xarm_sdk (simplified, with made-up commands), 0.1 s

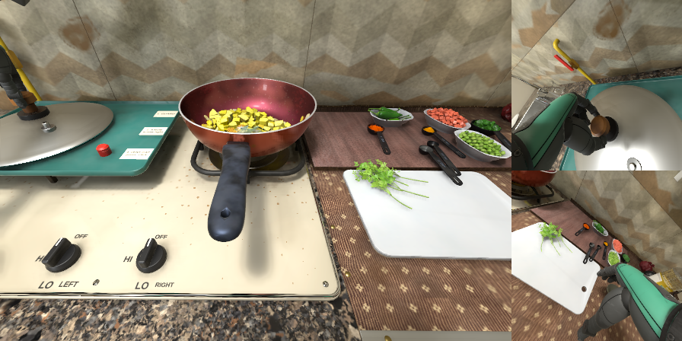R 390 -451 105, 0 0 -100, 100 0 0, 96, tips 15 -12 123, 21 106 124, 4 106 125, -13 107 122, -28 104 102. L 654 488 134, 0 1 -100, -77 -64 0, 21, tips 13 -23 125, 18 -72 126, 7 -44 75, -9 -41 67, -21 -40 60. Base. Head 0 24. Camera 217 0 305, 76 0 -65, 0 -100 0
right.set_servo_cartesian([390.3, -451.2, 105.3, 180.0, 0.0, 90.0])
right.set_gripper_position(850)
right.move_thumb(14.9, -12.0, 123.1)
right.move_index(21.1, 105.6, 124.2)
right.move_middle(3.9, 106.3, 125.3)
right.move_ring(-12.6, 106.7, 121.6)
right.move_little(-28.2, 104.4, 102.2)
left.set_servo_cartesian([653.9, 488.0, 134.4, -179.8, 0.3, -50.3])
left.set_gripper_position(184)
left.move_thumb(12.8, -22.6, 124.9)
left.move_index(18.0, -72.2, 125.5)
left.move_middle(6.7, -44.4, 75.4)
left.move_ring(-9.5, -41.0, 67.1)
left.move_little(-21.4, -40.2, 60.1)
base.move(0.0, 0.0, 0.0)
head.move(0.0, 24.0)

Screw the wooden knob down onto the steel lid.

right.set_servo_cartesian([390.4, -451.1, 105.3, 180.0, 0.0, 90.0])
left.set_servo_cartesian([654.1, 488.0, 134.0, -179.8, 0.3, -50.3])
left.set_gripper_position(36)
left.move_thumb(5.7, -34.1, 123.4)
left.move_index(24.9, -61.7, 124.0)
left.move_middle(6.7, -44.4, 75.5)
left.move_ring(-9.5, -41.0, 66.4)
left.move_little(-21.3, -40.2, 60.2)
